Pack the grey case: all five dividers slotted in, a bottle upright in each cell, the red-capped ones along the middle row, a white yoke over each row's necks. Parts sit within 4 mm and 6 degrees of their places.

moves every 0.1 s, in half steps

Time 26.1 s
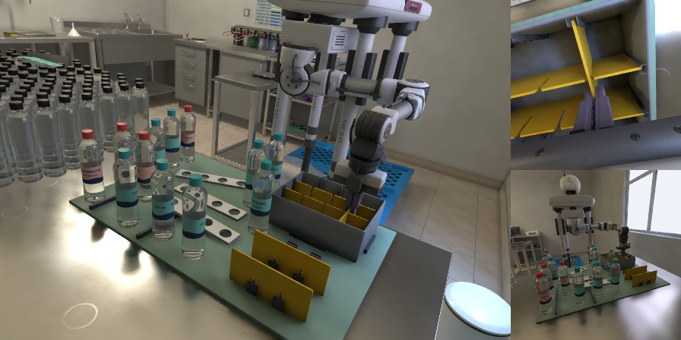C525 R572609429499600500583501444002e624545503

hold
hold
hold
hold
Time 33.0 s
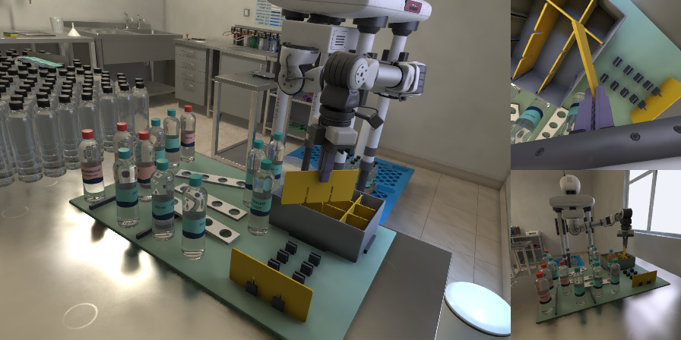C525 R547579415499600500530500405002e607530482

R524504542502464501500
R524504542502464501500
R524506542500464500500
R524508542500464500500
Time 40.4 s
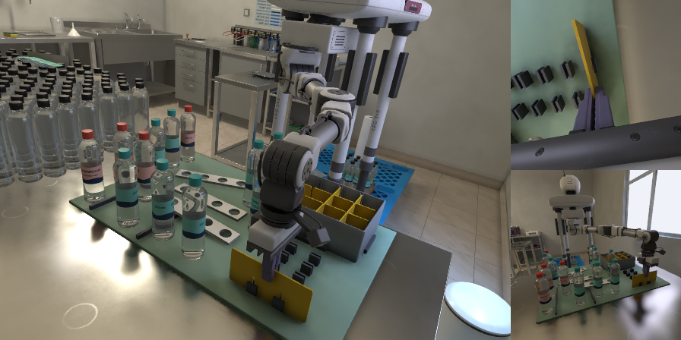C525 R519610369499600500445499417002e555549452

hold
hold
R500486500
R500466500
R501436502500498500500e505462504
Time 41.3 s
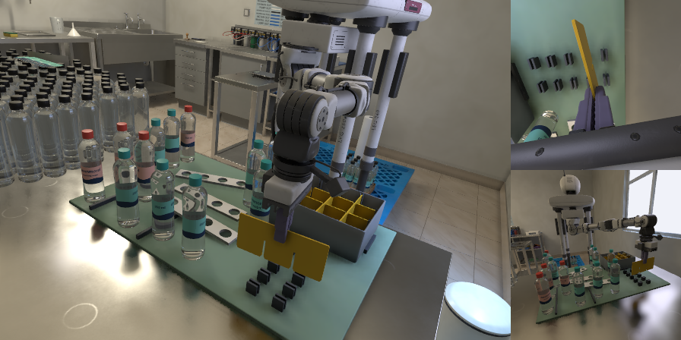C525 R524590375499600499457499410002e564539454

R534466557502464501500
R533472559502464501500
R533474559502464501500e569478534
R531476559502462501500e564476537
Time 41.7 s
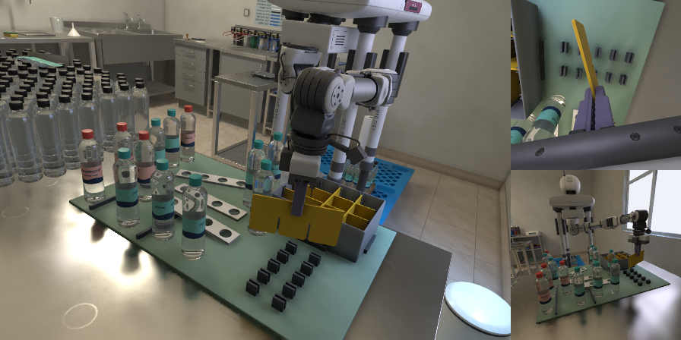C525 R531584388499600500483499401002e581534461

R531478561502462501500e559482535
R528480562502464501500e556486537
R526482561502464501500e552486537
R524488561502462501500e549486539
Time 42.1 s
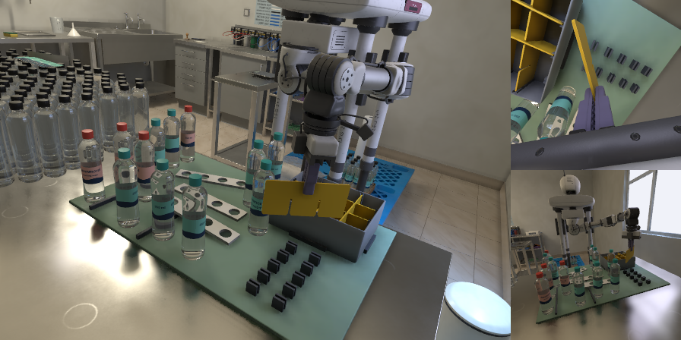C525 R537580402499600500511500401002e594531469

R524494563502462501500
R522498562502462501500
R520502564500464500500
R518504563500464500500e540492542
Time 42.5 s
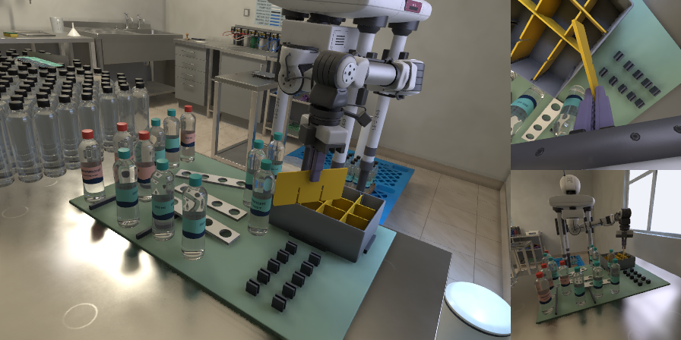C525 R541579416499600499539500408002e604529478

R517506565502462501500e536486543
R517506565502462501500e535486545
R515508564502464501500
R513510566502464501500
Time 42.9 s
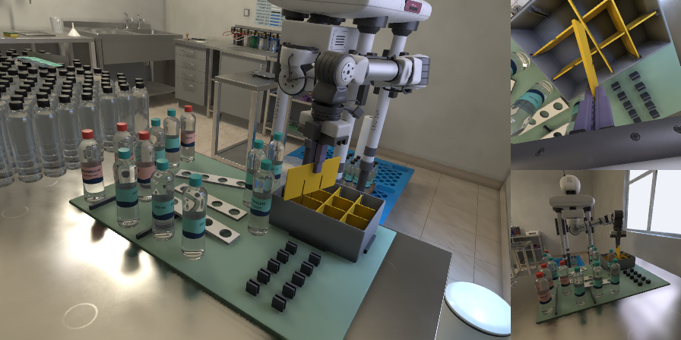C525 R545581430499600500563501422002e612527488

R511510565502464501500
R509508563500466500500e527490545
R507508558500468500500e522486541
R504508545502476501500
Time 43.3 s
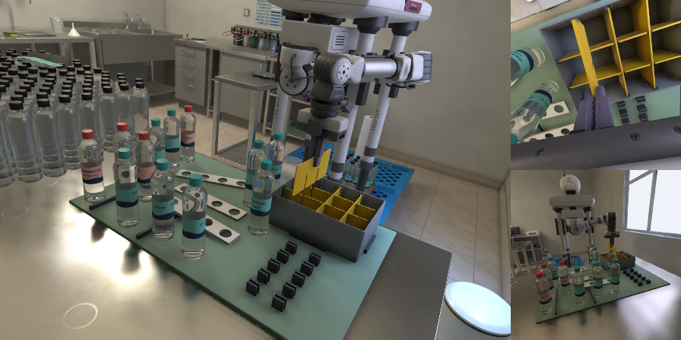C525 R547583443499600500581501441002e618525498

R505506528502486501500
R503502513500492500500
hold
hold
hold
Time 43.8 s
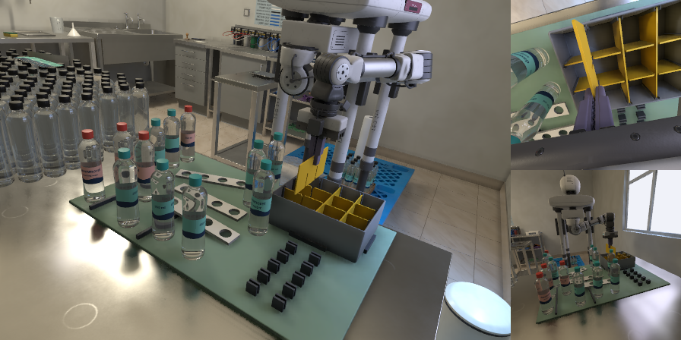C525 R547583446499600500583501445002e619524501

R500510500
R499520502
R499528502
R500532500
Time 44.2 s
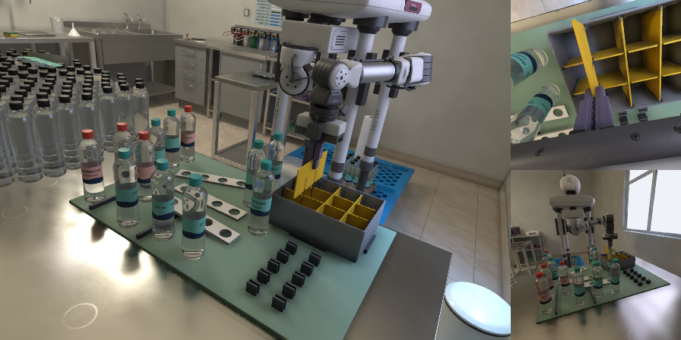C525 R547587446499600500583501445002e619526500

R500532500
R500534500e499510496
R500544500e501514496
R502552501e500520494
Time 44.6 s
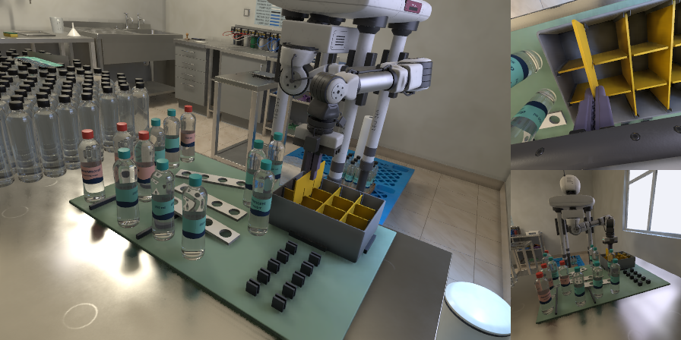C525 R547596446499600501583501445002e620530499

R500558500
R500558500
R500546500
R500530500500500500526
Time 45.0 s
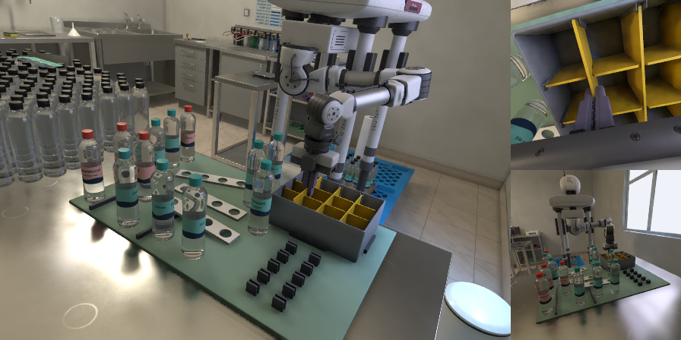C525 R547607446499600501583501445002e620536498

R500514500
hold
hold
hold
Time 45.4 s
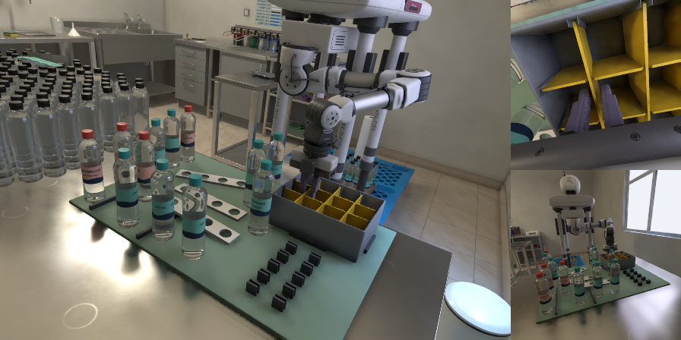C525 R547609446499600501583501445024e620537497

hold
hold
hold
R500486500
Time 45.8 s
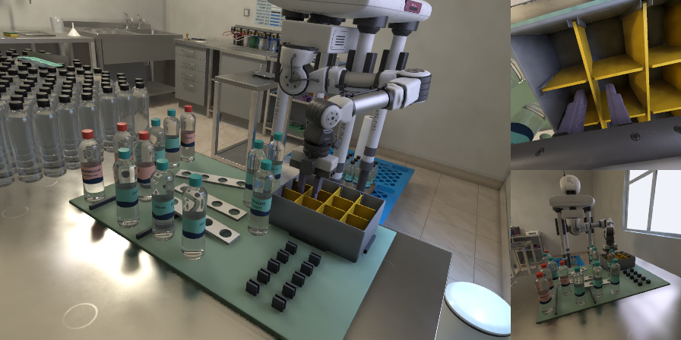C525 R547609446499600501583501445028e620537497

R498468499
R493448496e494470498
R486432492500500500519e488460492
R466426482
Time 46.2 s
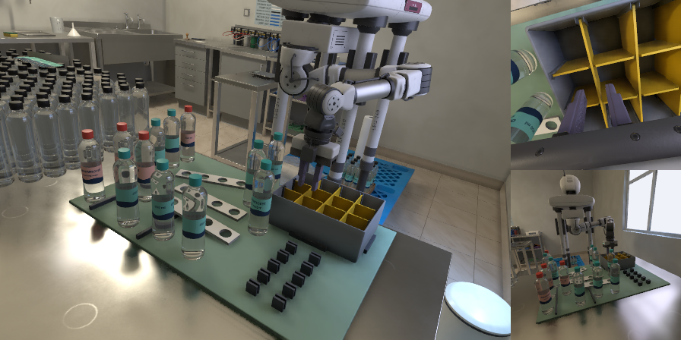C525 R545599445499600500583501445028e619531497

R447430473
R434434469
R430436468e445464443
R429438465e442464446
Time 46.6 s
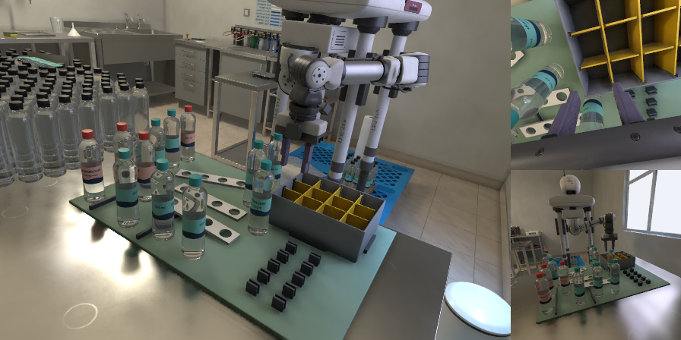C525 R532584439499600501583501445047e609524486

R430442460e440470448
R438450454e439480450
R448460450e443482457
R462476458
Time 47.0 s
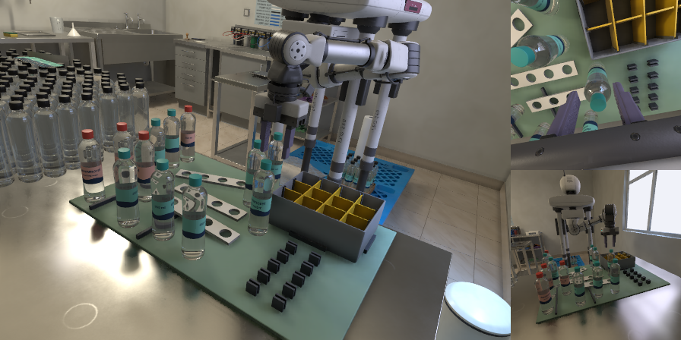C525 R519572429499600501583501445047e596518475

R477488471
R490496485
hold
hold
hold
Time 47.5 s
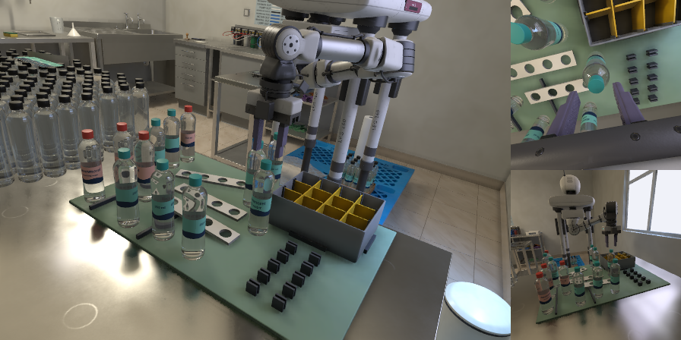C525 R516571425499600501583501445047e592518472

hold
R500516500
R500534500
R500542500
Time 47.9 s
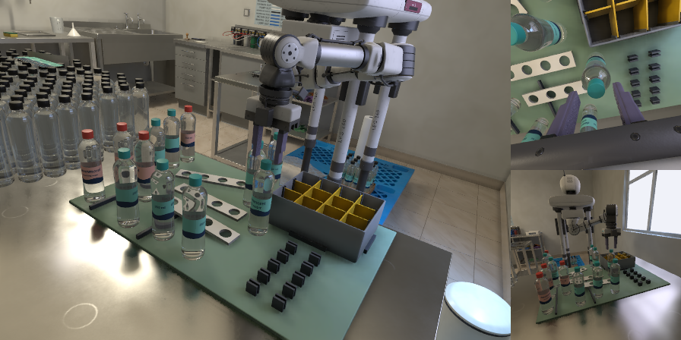C525 R516576425499600501583501445047e592520472

R500540500500500500460e503516497
R500528500500500500460e502504501
R500512500500500500460e502502501
R502502501500500500460
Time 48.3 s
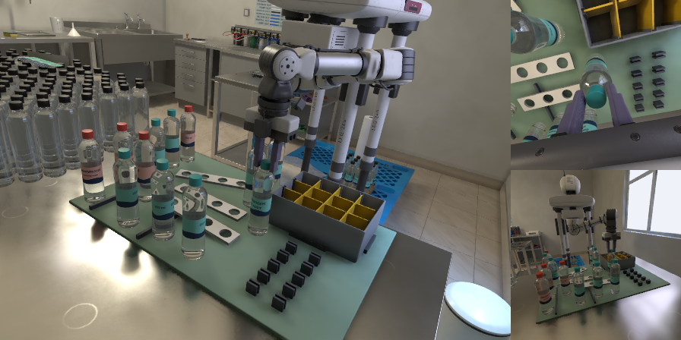C525 R515581425499600501583501445025e593522471

R500502500500500500469
hold
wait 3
R501486498
R503466497
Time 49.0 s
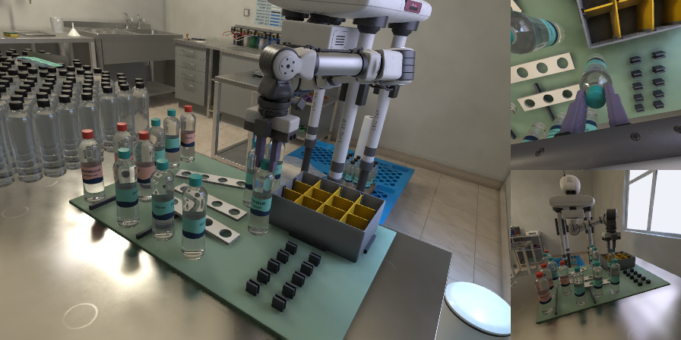C525 R516580425499600501583501445025e593522471

R508440492
R515424483e497466512
R535424464e499470512
R555432451e503480511
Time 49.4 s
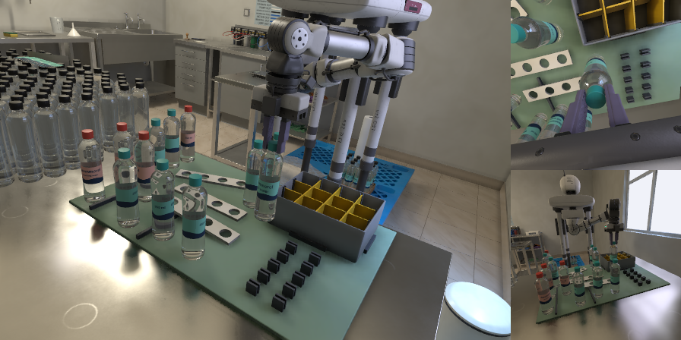C525 R520566421499600501583501445025e592517473

R570438449e510484515
R578444458e515486519
R588450469e521488522
R595460479e529492529
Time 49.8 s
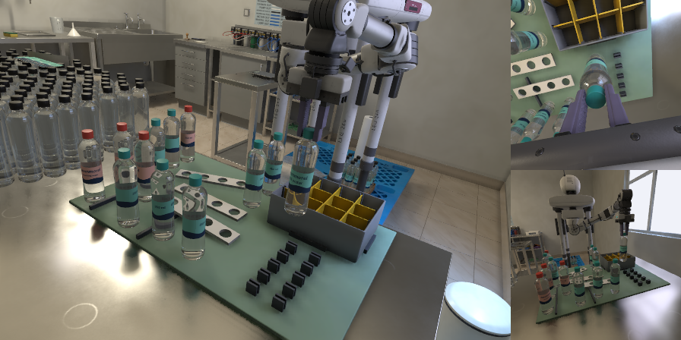C525 R537554411499600501583501445025e595514477

R602478493e540500536
R603496502e546506542
R601506510e546510542
R592508511e542512541
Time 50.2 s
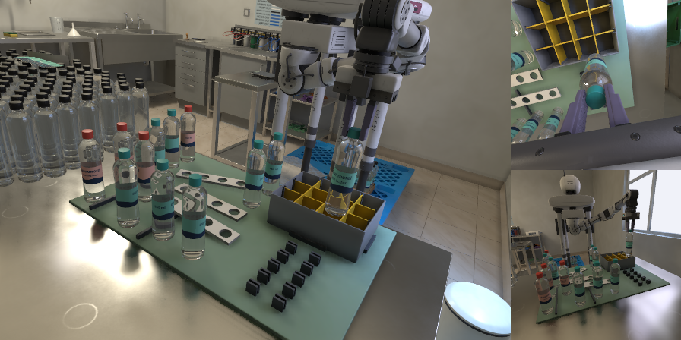C525 R559552411499600500583501445025e605515486

R568506511e531508531
R543504508e517504519
R520502503
hold
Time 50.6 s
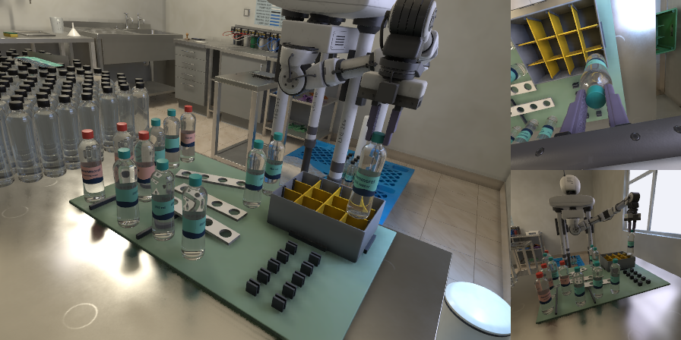C525 R570554412499600500583501445025e610517490

R500496500
hold
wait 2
R500508500
R500518500
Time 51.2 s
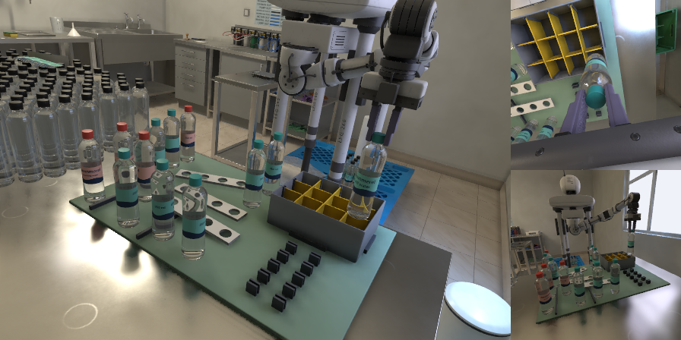C525 R570554412499600500583501445025e610517490

R500526500
R500528500
R499530502
R499532502e507512504
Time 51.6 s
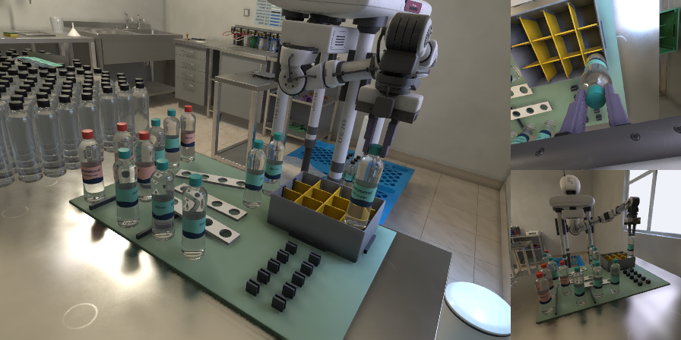C525 R570561412499600500583501444025e611521490

R502540501e508516502
R502550501e508522500
R500556500e508526500
R500556500e508528500
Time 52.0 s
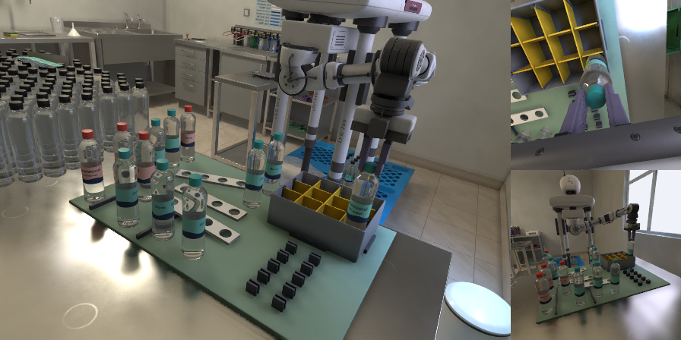C525 R570572412499600500583501445025e613525491

R499542502e506522500
R499528502502500501522e504516499
R499514502e502506501
hold
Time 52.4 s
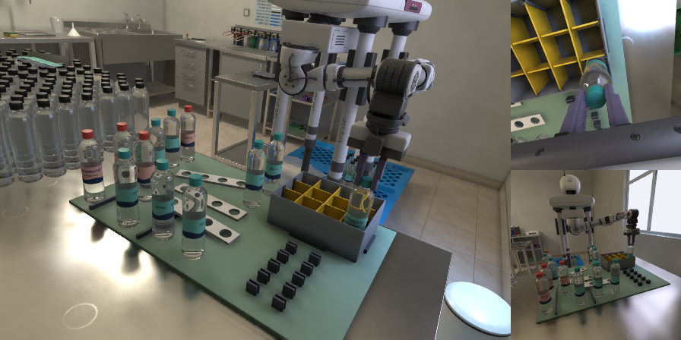C525 R570579413499600501583501445025e614529490

hold
hold
hold
hold
hold
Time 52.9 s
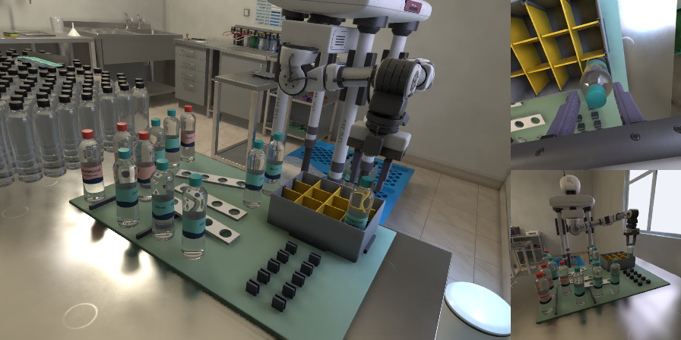C525 R570579413499600501583501445047e614529491

R501486498
R498468499
R493456502
R482454505
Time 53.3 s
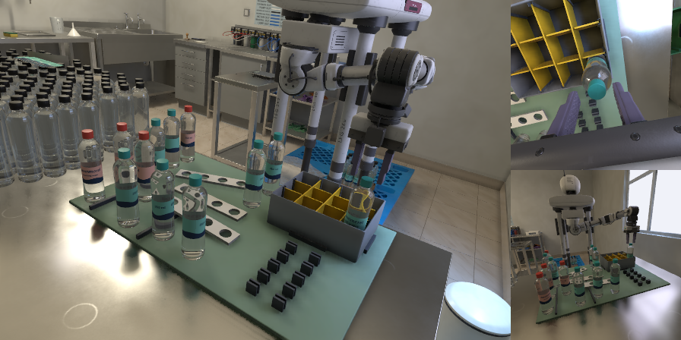C525 R569574413499600501583501445047e613526490

R459466511e489478495
R434478519e484478489
R416488524e482482484
R405492527e477484479
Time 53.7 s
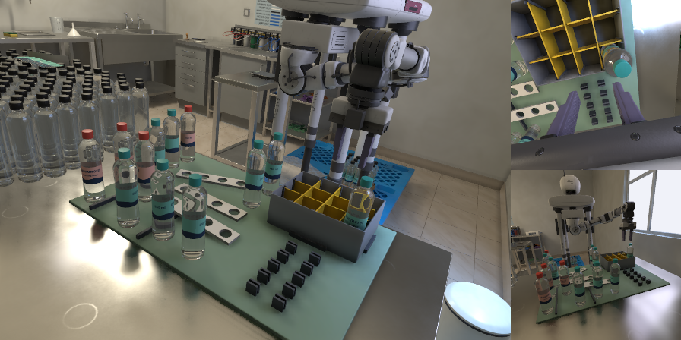C525 R556568417499600501583501445047e610522488

R401492528e472486473
R400492530e469488470
R401492528499500502500e465486469
R401494528e459484468
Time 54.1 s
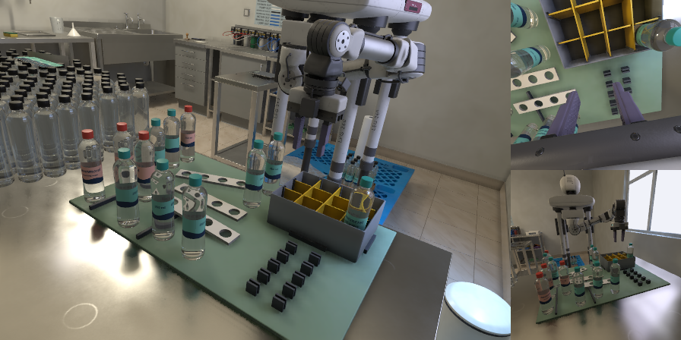C525 R535566423499600501583501445047e602519481

R402496531500500500500e454486464
R402498531e450486463
R401498528e446486464
R401498528e440490462
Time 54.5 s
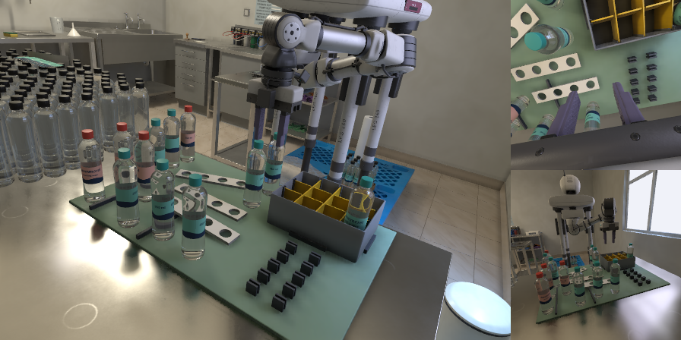C525 R513566430500600501583501445047e591515473

R401500528
R400502530e434518454
R402504531e431518458
R401504528
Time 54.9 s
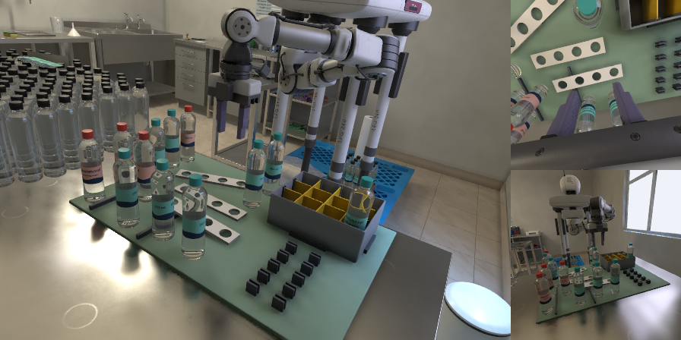C525 R491566436500600501583501445047e576517464

R401504528
R403506529
R403510529e416496481
R401510528e413496486
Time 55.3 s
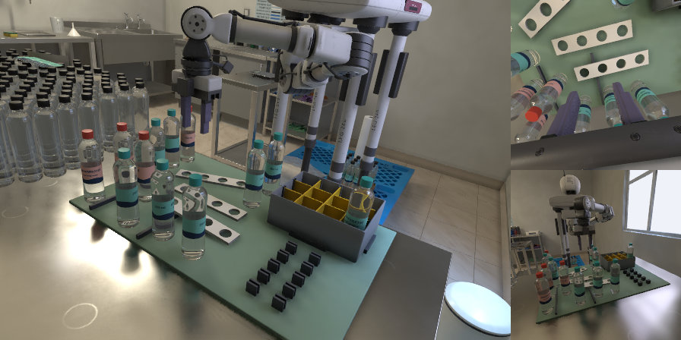C525 R470568442500600501583501445047e558516458

R400508530e411500490
R403510529e410504494
R409510526e416504497
R416510524e423506501
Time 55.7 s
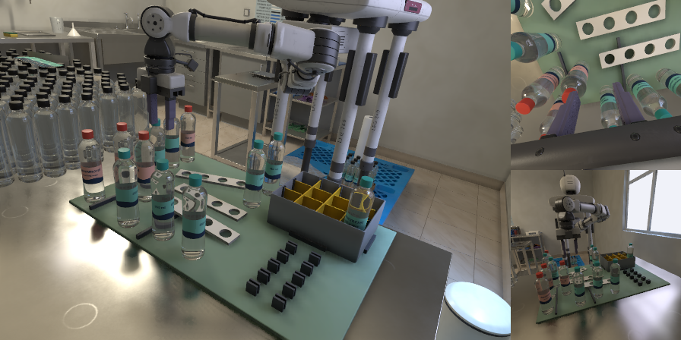C525 R449570448500600501583501445047e538517457

R436508520
R459504513
R482502505
hold
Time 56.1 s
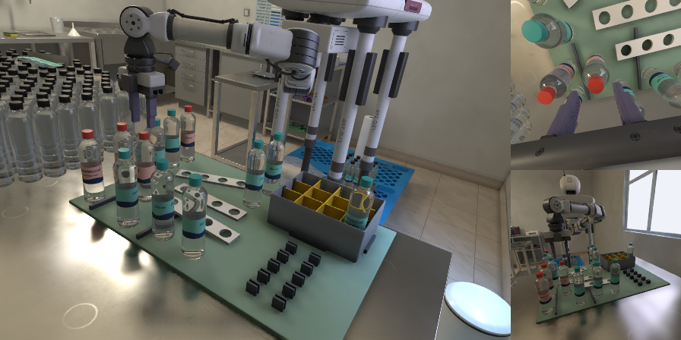C525 R439571451500600501583501445047e528518457

hold
hold
R500516500
R501532498
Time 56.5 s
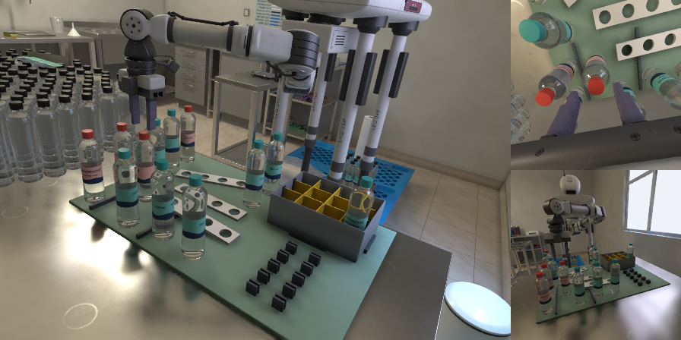C525 R439573451500600501583501445047e528519457

R501542498
R500542500500500500460
R500528500500500500460e501508498
R500512500500500500460
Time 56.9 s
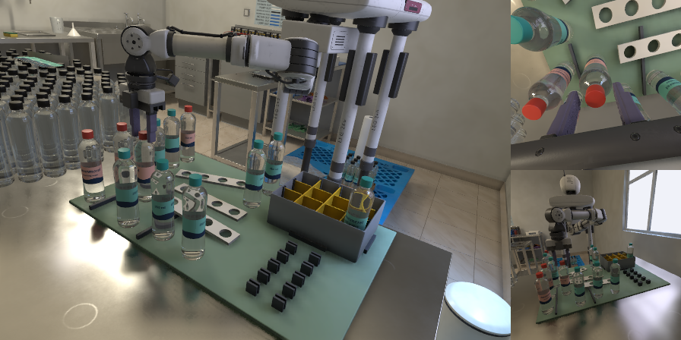C525 R439581451500600501583501445047e529522456

hold
R500500500
R500500500500500500468
hold
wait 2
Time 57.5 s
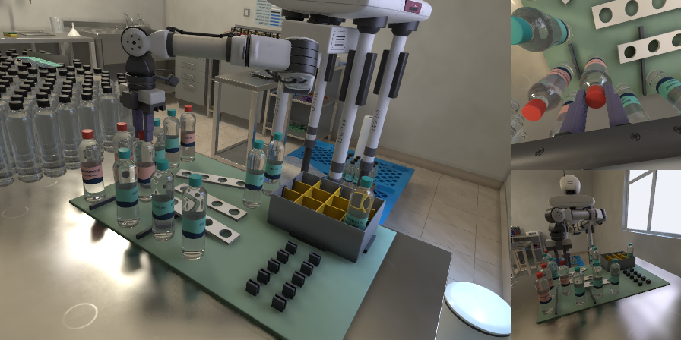C525 R439581451500600501583501445025e529522456

R500484500
R502466499
R510446494
R524434488
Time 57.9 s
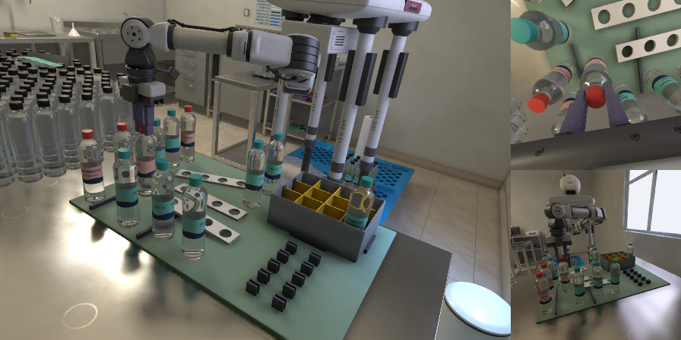C525 R440575451500600502583501445025e529520456

R550442479e546470505
R573456469e570474503
R591464465e582480504
R596466469e587486508
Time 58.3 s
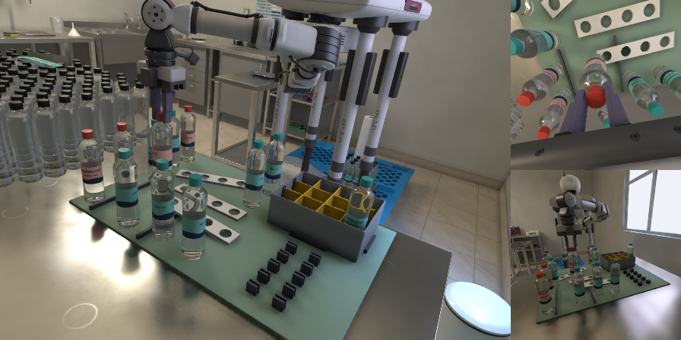C525 R454564445500600501583501445025e543515457

R599468474e590488513
R602468479e591490517
R604468486e591490524
R603468489e588492527
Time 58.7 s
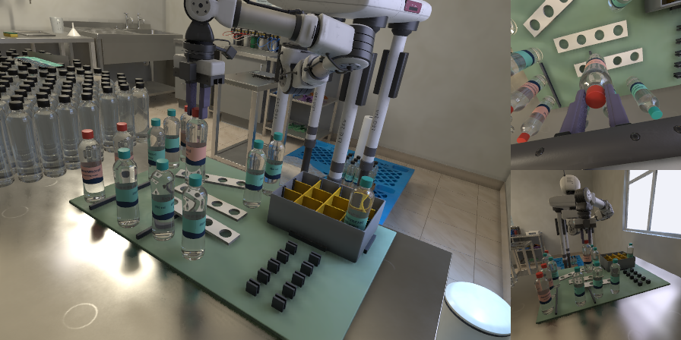C525 R476558440499600501583501445025e563513461

R602470491e585496530
R604472494e585498536
R605474496e584500540
R605474496e581502544
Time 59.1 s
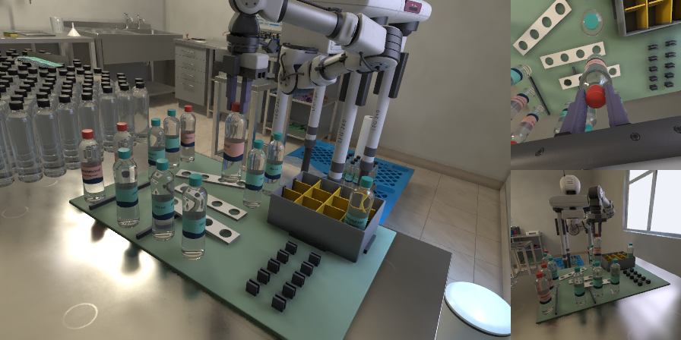C525 R499552439499600501583501445025e582512469

R605480496e578506547
R607488497e576514548
R607494497e575518552
R607498495e568522552
